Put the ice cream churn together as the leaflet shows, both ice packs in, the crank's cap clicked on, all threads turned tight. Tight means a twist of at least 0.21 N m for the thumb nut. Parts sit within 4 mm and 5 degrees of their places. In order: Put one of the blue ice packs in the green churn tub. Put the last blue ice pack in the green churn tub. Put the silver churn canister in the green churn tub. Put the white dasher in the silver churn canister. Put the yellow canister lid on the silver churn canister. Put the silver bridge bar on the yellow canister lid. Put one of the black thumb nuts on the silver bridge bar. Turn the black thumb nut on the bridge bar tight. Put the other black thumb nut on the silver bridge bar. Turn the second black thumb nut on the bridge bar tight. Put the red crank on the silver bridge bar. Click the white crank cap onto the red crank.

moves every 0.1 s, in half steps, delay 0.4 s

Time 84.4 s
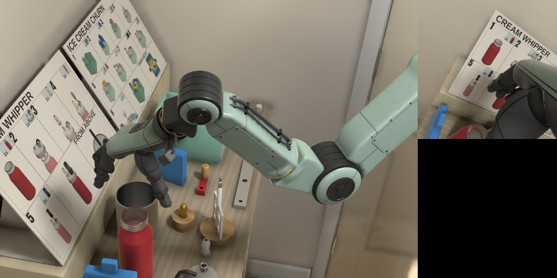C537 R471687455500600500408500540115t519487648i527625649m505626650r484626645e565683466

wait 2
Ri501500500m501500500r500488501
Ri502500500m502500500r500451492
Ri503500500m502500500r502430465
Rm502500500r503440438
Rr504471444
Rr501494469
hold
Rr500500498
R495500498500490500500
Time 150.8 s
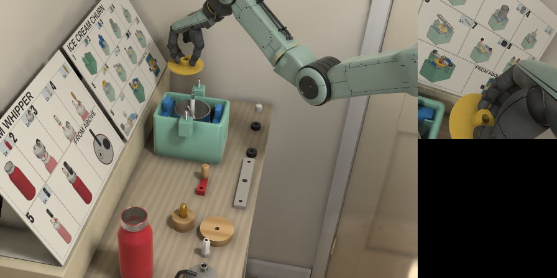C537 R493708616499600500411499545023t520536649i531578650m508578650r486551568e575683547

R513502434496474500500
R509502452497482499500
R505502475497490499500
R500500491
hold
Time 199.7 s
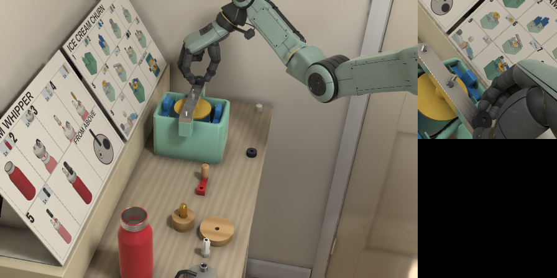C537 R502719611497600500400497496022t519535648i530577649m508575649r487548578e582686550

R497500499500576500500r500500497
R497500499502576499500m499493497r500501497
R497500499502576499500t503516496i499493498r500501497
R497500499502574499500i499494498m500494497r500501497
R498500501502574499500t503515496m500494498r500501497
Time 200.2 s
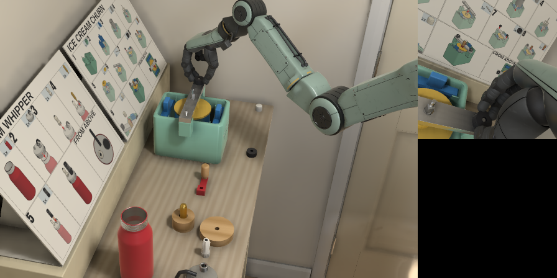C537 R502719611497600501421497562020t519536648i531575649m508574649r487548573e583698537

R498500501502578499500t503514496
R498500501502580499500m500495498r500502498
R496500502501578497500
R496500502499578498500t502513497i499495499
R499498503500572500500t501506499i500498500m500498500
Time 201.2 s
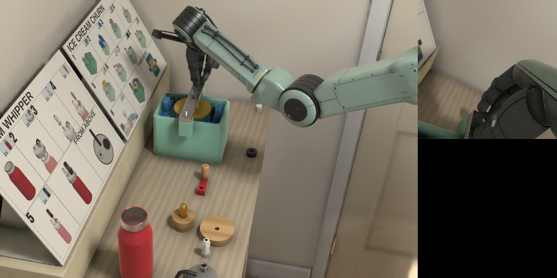C537 R502719610500600502548498588022t518534649i531576650m508574650r487551567e560681533

Rt502497499i500505500m500506500r500499502
Rt502496499m500507500r500498506
Rr500498507
Rt500499500i500502500r500499507
R500500500500484500500t500501501r500500506
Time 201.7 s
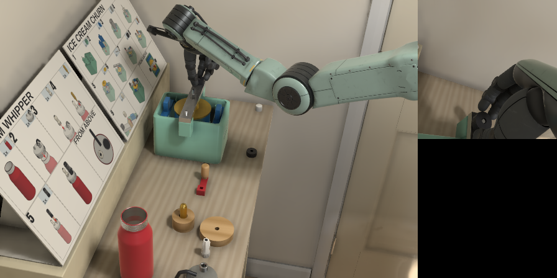C537 R502719611501600503554497584028t519531649i531579649m508577650r487550568e558678534

R500500500500460500500i500501501
R502502499500442500500
R502500499500430500500r500500501
R502500499500422500500
R501500502500422500500
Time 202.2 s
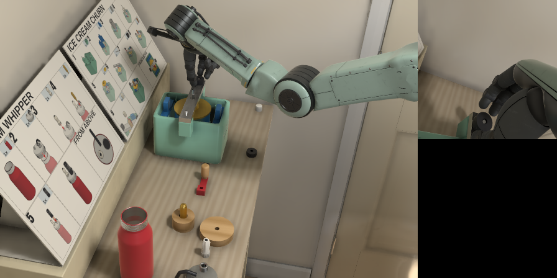C537 R501719611501600503541497591035t520529649i531583650m508582650r487548579e561683532

R500500500501424502500
R500500500501424502500
R500502500498424501500
R501500502498426501500
R501500502498426501500
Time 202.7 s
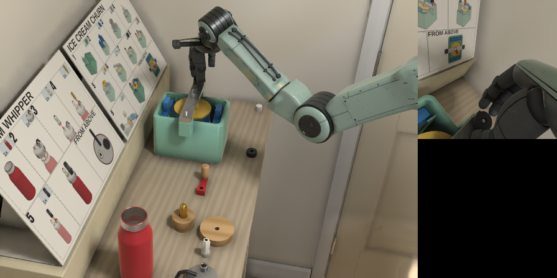C537 R501719611500600503472497596034t520529649i531583650m508582650r487548580e575697531

R501500502498426501500
R500500500498426501500
R500500500498426501500
R500500500498426501500t499503500i500496500m500498500
R501500502496426502500t499505500i500493500m500495500
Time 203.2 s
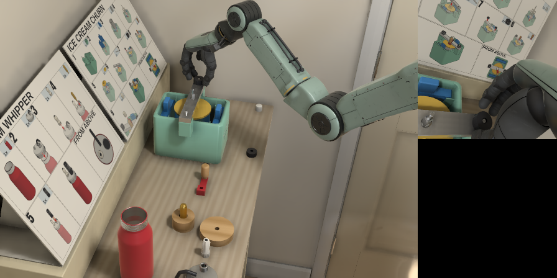C537 R501719611499600503415497553034t520529649i531583650m508582650r487548580e583697538

R501500502496430500500t500505500
R500498500497436499500t500502500i500495500m500495500
R500496500498454501500t500503499i500498499m501500500
R501498497498498501500t500508498i499496498m500499499r500500498
R501500497500538500500t500509498m500499499r500500496
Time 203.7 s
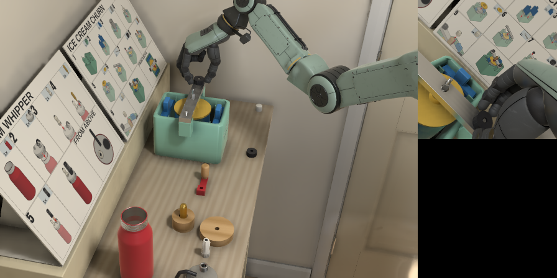C537 R501719611498600501401498486026t520533649i531577650m508578650r487548580e581683552

R501498497500560500500t501510498i499494499m500496499
R499498498500570500500t503510498i499494499r500500496
R497500499500574500500t503511498i499492499m500496499r500500497
R497500499500574500500t504512497i499492498m499496499r500501497
R499500498500574500500t503514496i499491497m499496498r500501497
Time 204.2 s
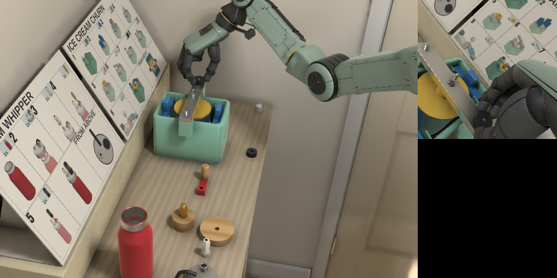C537 R502719611497600500400497493022t518535648i531576650m508576649r487549576e582685551

R500500500501576502500r500501497
R498500501502576499500t503512497i499492498m500497499r500501497
R497498499502576499500t504512497r500501497
R497498499502576499500t504514497i498492498m500497499
R498500501502576499500t504513497r500501498
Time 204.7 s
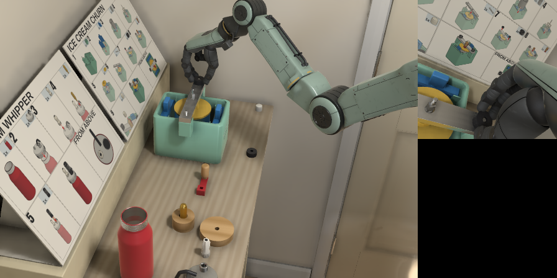C537 R502719611497600501419497559020t518536648i531575650m508575649r487550571e583698538

R498500501502576499500t504512498m500497499
R498500501500578500500t504511497i499493498m500498499
R496500502499580498500t504510498i499494498m500499500
R499500503501580497500t504509498
R499498503501574497500t502505499i499497499
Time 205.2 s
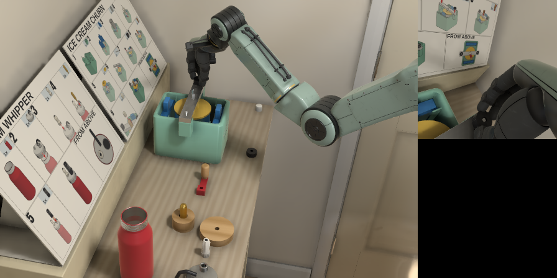C537 R502719610498600503478497598021t519535649i531575650m508574649r487551568e575697530

R499498503501564497500t500501500i500501500m500500499
R499498503502546499500t500499500m500501500
R501498502502522499500i500501500
Rt502500500i500501500m500501500
R500500500t502500500i500502500m500502500
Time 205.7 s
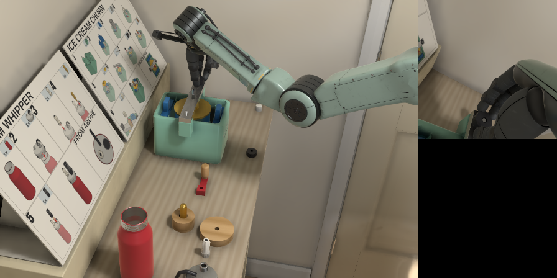C537 R502719611501600502546498589022t518534649i531575650m508575649r487551568e560681533

Rt502497500i500506500m500505500r500500501
Rt502496500i500507500m500506501r500498506
Rt502496499i500505500r500499506
Rt501499500r500499506
R500500500500484500500t500501500r500499506
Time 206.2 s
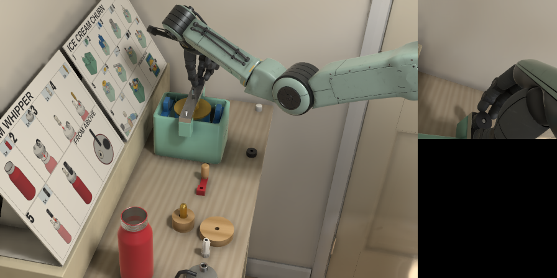C537 R502719611501600503554497584028t518531649i531578650m508578649r487551568e558678534

R500500500500460500500m500501500r500499505
R502502499500440500500r500499504
R502500499500428500500
R502500499500424500500
R500502500500422500500
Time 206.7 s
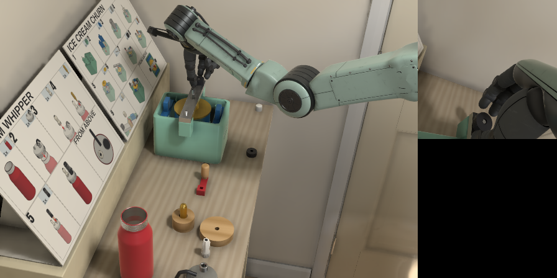C537 R501719611501600503542497591035t520529649i531583650m508582650r487549578e561683532

R500502500500422500500
R501500502500424500500
R501500502499426503500
R500502500499426503500
R502502499498424501500
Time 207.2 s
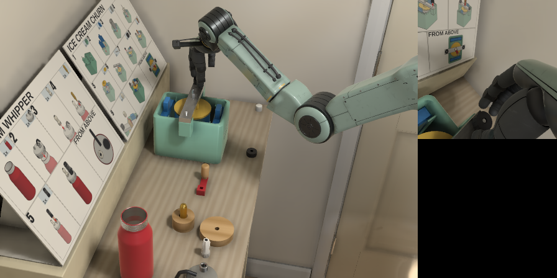C537 R501719611500600503471497596035t520529649i531583650m508583650r487548579e575697531

R501500502498424501500
R501500502498426501500
R500500500498426501500
R500498500498426501500t500503500i500496500m500497500
R500498500498428501500t500506500i500494500m500495500
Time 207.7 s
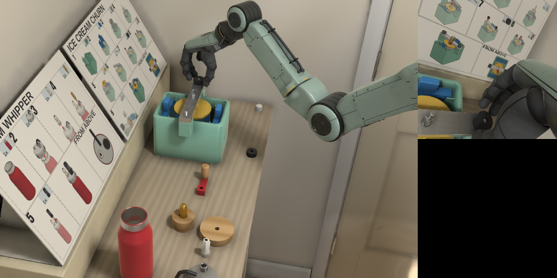C537 R501719610498600503415497553035t520529649i531583650m508583650r487548579e583697538

R501500502497430499500i500494500
R501498502497436499500t500505500i500495500m500495500
R500496500498452501500t500503499i500499499m500500499
R499498498498496501500t500507498i499497499m500499499r500500498
R499500498498538501500t500508498m500499499r500500496
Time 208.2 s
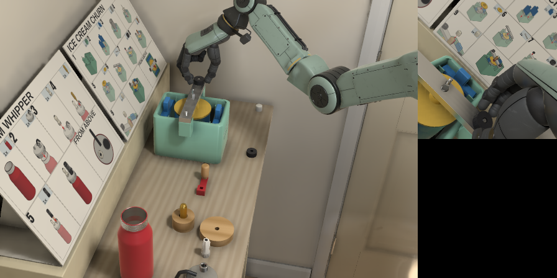C537 R501719610498600501401498486026t520533649i531578650m508579650r487548579e581684552

R499500498498560501500t500510497i499494499m500496499
R498500496500568500500t502511497m500496499r500500496
R497500499500574500500t502511497i499493498m500496499
R497500499500576500500t503513497m500496499r500501497
R497498499500576500500t503514497i499493498m500496499
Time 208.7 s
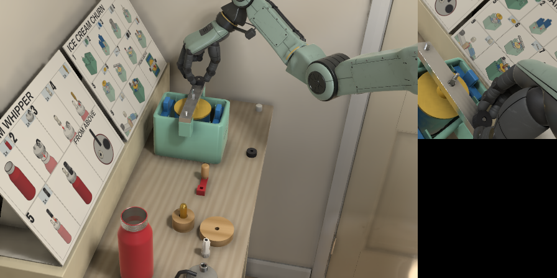C537 R502719611497600500400497492022t519535648i530577650m508576649r487548576e582685551

R497498499500574500500t502511498i499495499m500497499
R497498499502566499500t501504499i500498499m500499499r500499501
R497498499503554501500t500499500i500501500m500501500
R498498501503532501500
R498498501t501500500i500501500m500501500
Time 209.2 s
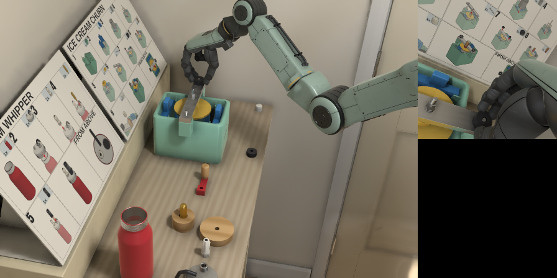C537 R502719611498600501419497558021t519535649i531576650m508575649r487549572e583697538

Rt501500500i500502500m500501500
R498500501500502500500t501498500i500503500m500503500
Rt501497499i500504500m500504500
Rt501497499m500503500
hold
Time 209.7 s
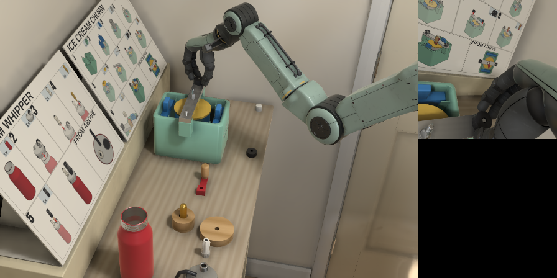C537 R502719611498600503436496577025t518532649i531577650m508577649r487548573e581699534

R502500499500496500500t501500500i500502500m500501500r500500502
R502500499499476498500m500502500r500500504
R500500500499454498500m500502501r500500505
R501500502500438500500r500500504
R503502501500428500500
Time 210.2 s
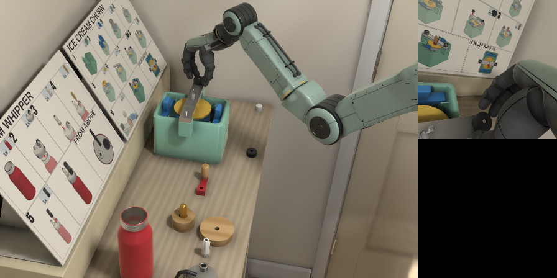C537 R501719611498600503436496576033t519529648i531581650m508580649r487548574e581699534

R501500502498426501500
R500498500498426501500m500499500r500500501
R500498500498428501500t500503500i500497500m500497500
R501500502498432501500t500505499m500497499r500500499
R503500501498438501500t500499500i500499500m500499500r500501500
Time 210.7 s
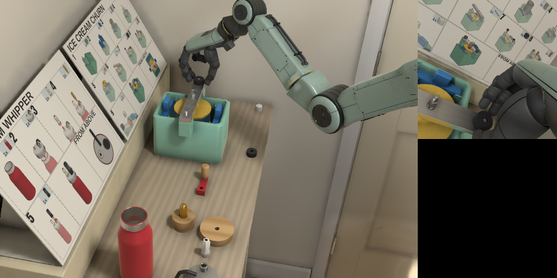C537 R501719611498600502404498529034t519530648i531582650m508583650r487548579e583693543

R502500499500444500500t500500501i500499500m500499500r500501500
R499500498500454500500t501510498i499495498m500495498r500500499
R500498500498476501500t502521494i499490497m500490496r500500496
Rt502523493i499489497m500489496
R499498498500500500500t501514496i499494499m500494498r500500496
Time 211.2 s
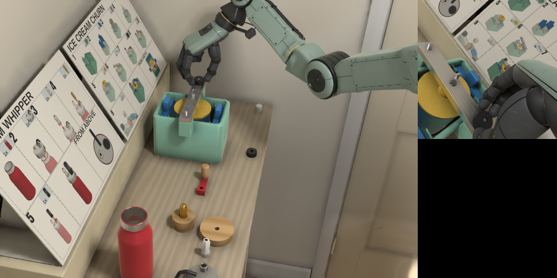C537 R502719611497600500406498467030t519531648i531580650m508580650r487549579e579677556

Rr500500497
Rt502523492i498490497m499489496r500500497
R499498498500504500500t502526491i499489497m499488496r500501497
R499498498500524500500t502527490i499487496m499487495r500501497
R499498498500544500500t503528490r500501497
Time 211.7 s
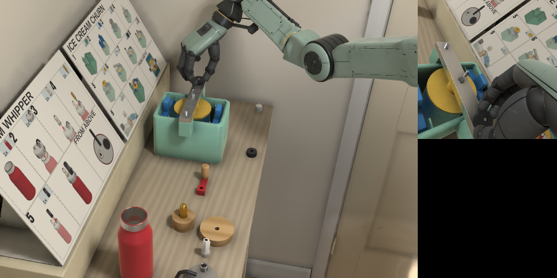C537 R502719611497600499410497457021t520536648i530576649m508576648r487549574e578671559

R499498498500554500500i498487496m500488496r500501497
R497500499500562500500r500501497
R497500499500568500500
R499500498500570500500
R497500499500570500500
